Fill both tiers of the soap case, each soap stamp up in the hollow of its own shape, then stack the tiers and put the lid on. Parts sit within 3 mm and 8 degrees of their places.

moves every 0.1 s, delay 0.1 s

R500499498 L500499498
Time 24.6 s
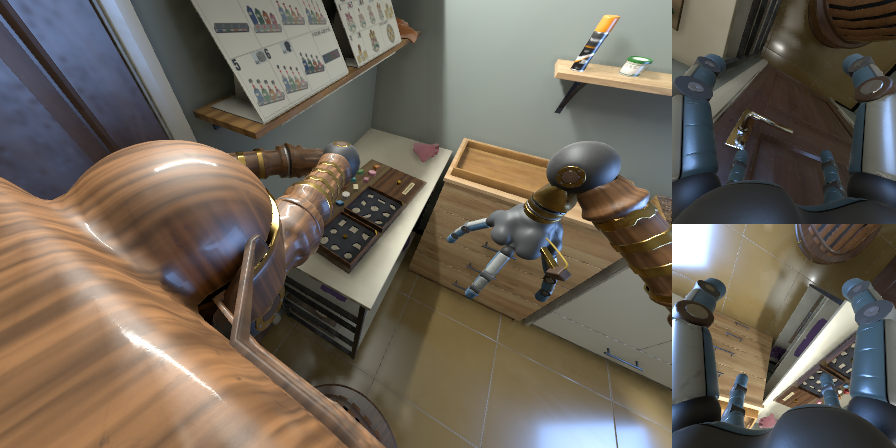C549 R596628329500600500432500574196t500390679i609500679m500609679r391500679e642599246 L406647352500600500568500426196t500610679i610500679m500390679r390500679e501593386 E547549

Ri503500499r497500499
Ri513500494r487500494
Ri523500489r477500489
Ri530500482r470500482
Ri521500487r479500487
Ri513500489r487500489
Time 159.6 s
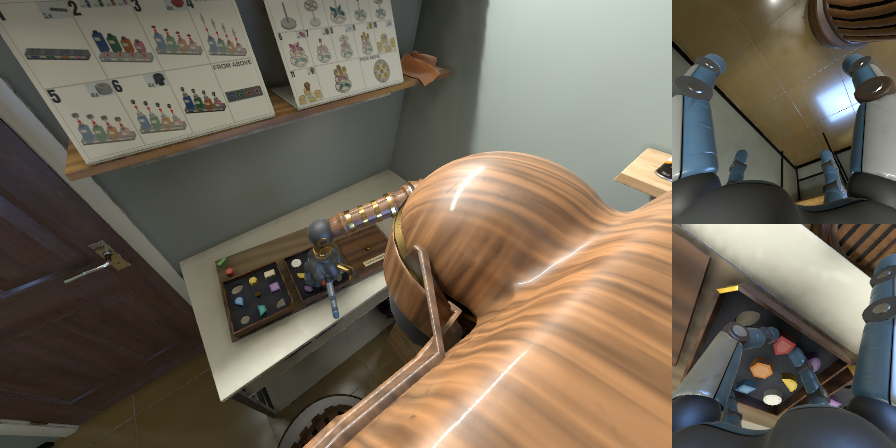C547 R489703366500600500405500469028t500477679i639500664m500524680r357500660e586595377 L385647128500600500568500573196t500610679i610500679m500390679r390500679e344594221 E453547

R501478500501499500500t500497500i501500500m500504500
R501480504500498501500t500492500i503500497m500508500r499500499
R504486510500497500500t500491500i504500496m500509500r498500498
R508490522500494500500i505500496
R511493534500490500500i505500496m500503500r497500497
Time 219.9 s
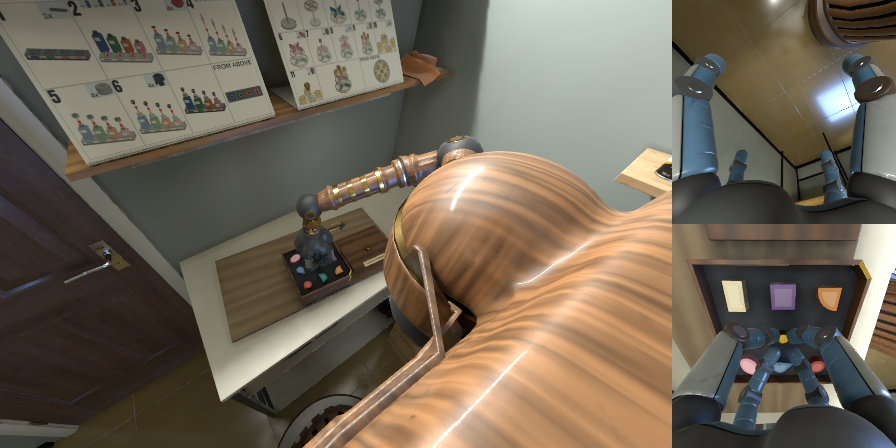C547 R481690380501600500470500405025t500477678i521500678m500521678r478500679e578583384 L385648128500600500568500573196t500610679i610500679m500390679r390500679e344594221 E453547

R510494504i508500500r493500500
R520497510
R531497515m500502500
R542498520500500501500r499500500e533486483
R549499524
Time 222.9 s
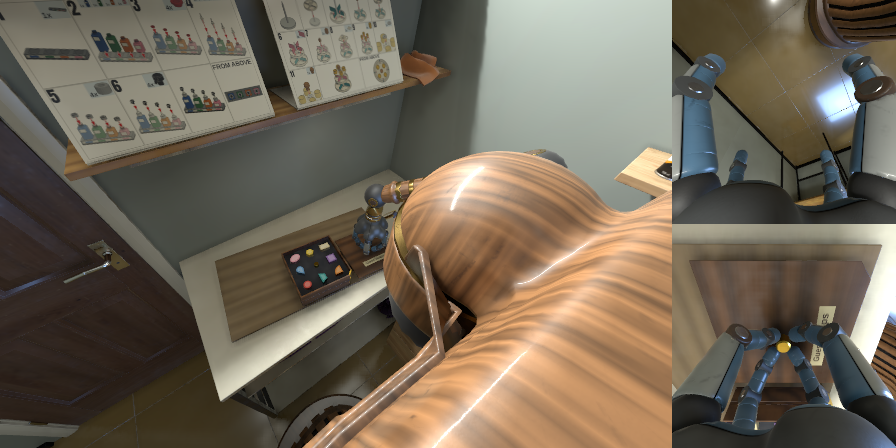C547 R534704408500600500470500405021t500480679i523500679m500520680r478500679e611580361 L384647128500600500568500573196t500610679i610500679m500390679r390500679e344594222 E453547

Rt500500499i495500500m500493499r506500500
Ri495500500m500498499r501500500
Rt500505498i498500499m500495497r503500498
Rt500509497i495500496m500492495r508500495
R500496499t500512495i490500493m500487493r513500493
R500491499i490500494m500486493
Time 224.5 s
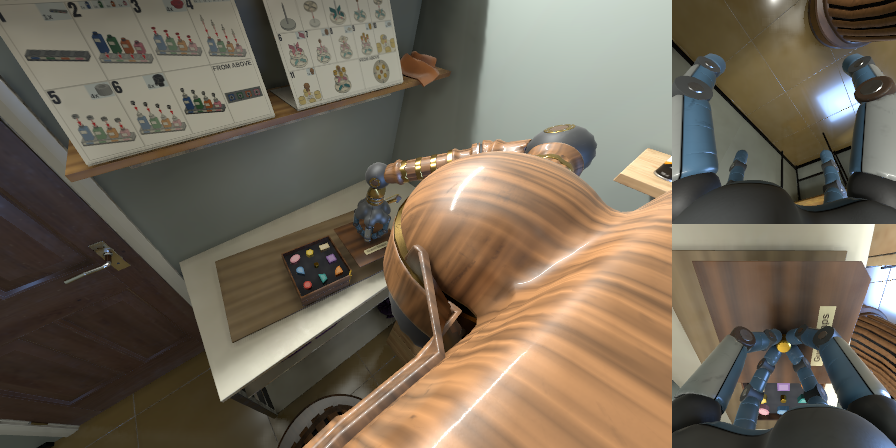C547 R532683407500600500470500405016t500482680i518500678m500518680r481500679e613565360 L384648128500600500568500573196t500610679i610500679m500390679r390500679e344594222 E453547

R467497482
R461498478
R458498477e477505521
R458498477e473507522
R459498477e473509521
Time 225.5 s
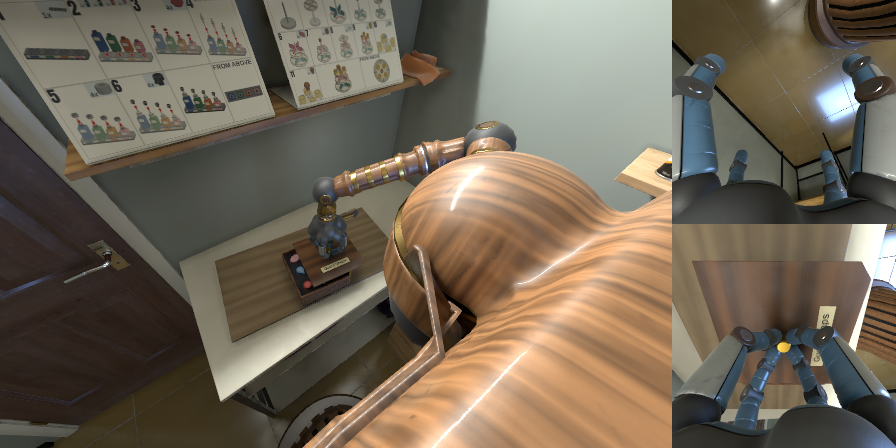C547 R490682385500600500470500405016t500482680i518500678m500518680r481500679e587573380 L385647128500600500568500573196t500610679i610500679m500390679r390500679e344594221 E453547

R482503490
R491504494
R497505497
R500506499
R501504499
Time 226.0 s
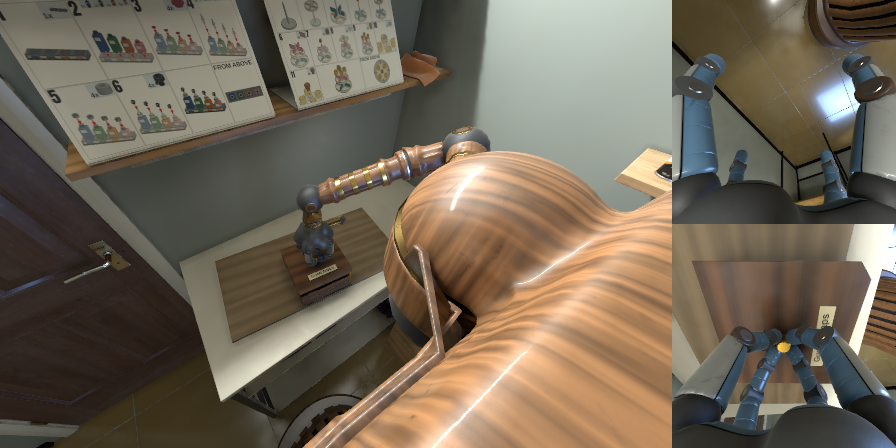C547 R481685380500600499470499405016t500482680i518500678m500518680r481500679e579578384 L385648128500600500568500573196t500610679i610500679m500390679r390500679e344594221 E453547

R501501499
R501499499501500500500
hold
hold
hold
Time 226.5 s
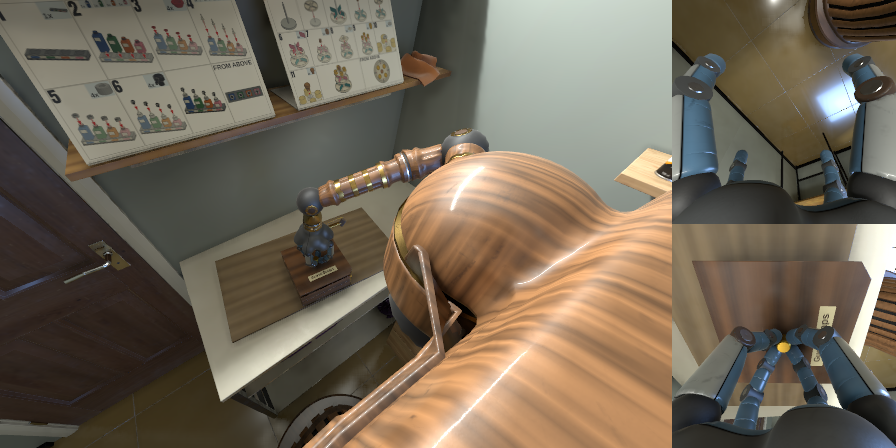C547 R481686380500600500470500405016t500482680i518500678m500518680r481500679e579579384 L385648128500600500568500573196t500610679i610500679m500390679r390500679e344594221 E453547

R500499499
R500500500501500499500
R500501500
R500502499
R501503499
R501503499
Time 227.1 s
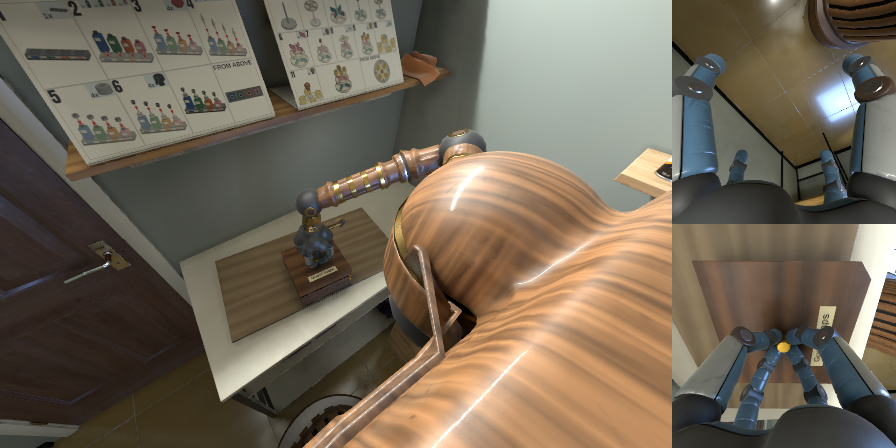C547 R481687380501600501470501405016t500482680i518500678m500518680r481500679e578579384 L385648128500600500568500573196t500610679i610500679m500390679r390500679e344594221 E453547

R501503499
R500502499
hold
R500500499
hold
Rt500513492m498482490r516498491
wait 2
Rt500510495i490500495m498487493r512499494
R501499499t500504498i497500498m499496498r504500498
R501498499t500499500i501500500m500501500r499500500
R500497499t500499500i501500500m500501500r499500500
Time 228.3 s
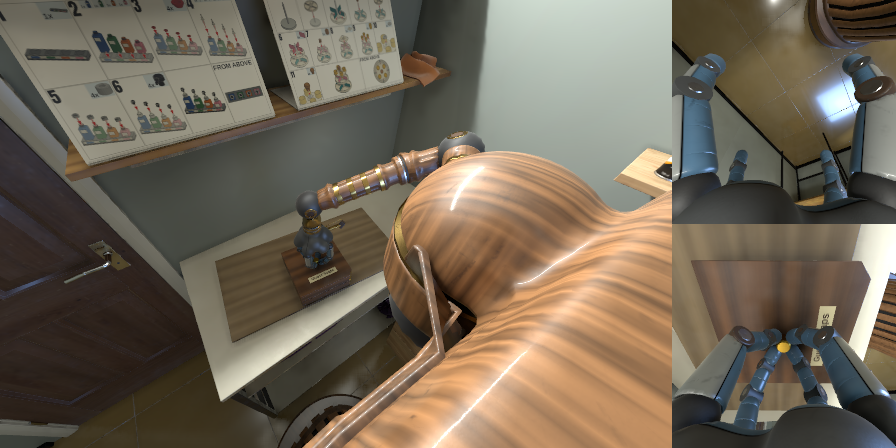C547 R481689380500600501470501405018t500481680i519500679m500518680r481500680e578580384 L385648128500600500568500573196t500610679i610500679m500390679r390500679e344594221 E453547

R500493499t500499500i502500500m500502500r499500500
R501488499t500498499i502500499m500502499r498500499
R501483499t500495499i505500499m500506499r495500499
R501481499t500490499i511500500m500511499r490500499
R502483496t500487500i515500501m500514500r486500500
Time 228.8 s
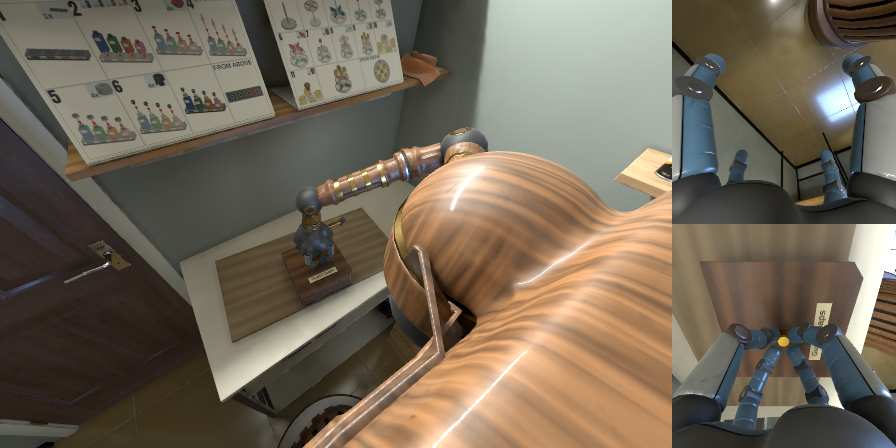C547 R481683380500600501470501405028t500476679i523500678m500523679r477500679e579576384 L385648128500600500568500573196t500610679i610500679m500390679r390500679e344594221 E453547

R504482492t500485500i517500501m500516500r483500501e504486500
R509470484t500486500i516500501m500515500r484500501e508477498
R513456475i509500500r490500500
R515450472m500506500
R514452473i501500500
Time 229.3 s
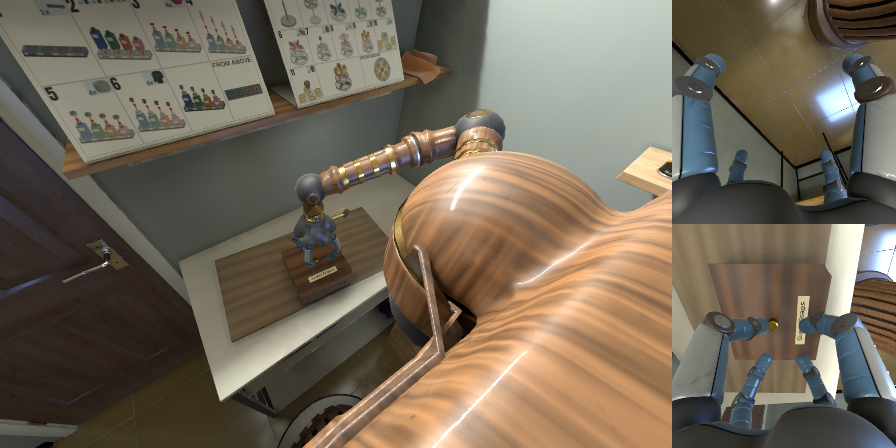C547 R485667373500600501470501405066t500456679i543500679m500542679r457500679e584565382 L385646128500600500568500573196t500610679i610500679m500390679r390500679e344593221 E453547

R510466480
R506481489
R503492496
hold
hold
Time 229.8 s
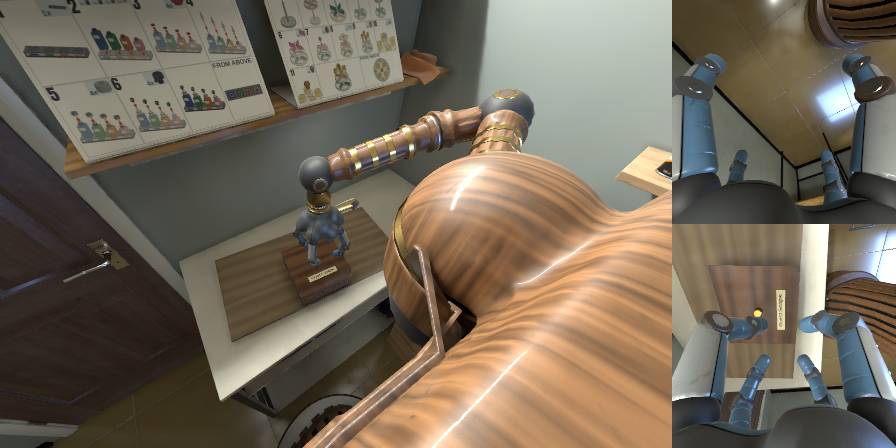C547 R489651365500600501470501405070t500455679i544500679m500545679r456500679e589555379 L385647129500600500568500573196t500610679i610500679m500390679r390500679e344593222 E453547

hold
hold
hold
hold
hold
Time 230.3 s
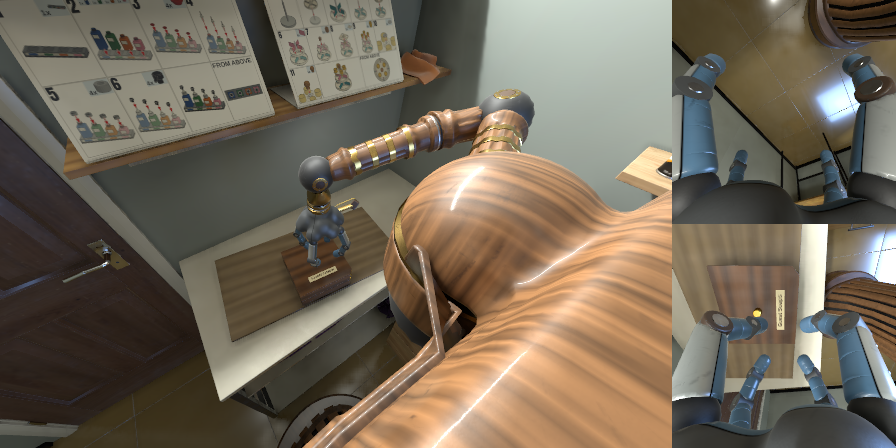C547 R489651365500600501470501405070t500455679i544500679m500545679r456500679e589556379 L385647128500600500568500573196t500610679i610500679m500390679r390500679e344593221 E453547

hold
hold
hold
hold
hold
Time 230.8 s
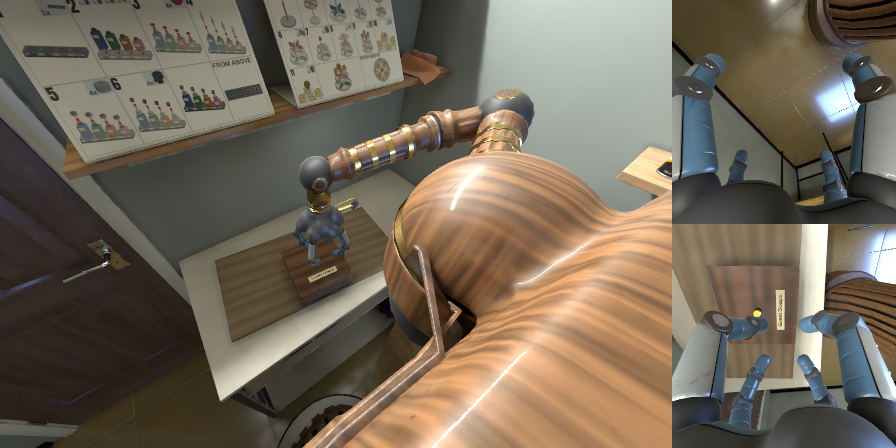C547 R489652365501600501470501405070t500455679i544500679m500545679r455500679e589556379 L385647128500600500568500573196t500610679i610500679m500390679r390500679e344593221 E453547

hold
hold
hold
hold
hold
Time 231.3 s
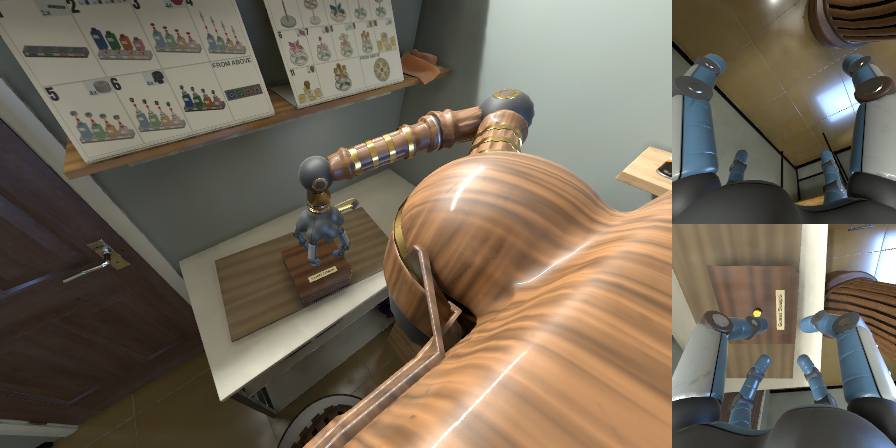C547 R489652365501600501470501405070t500455679i544500679m500545679r456500679e589556379 L385647128500600500568500573196t500610679i610500679m500390679r390500679e344593221 E453547

done
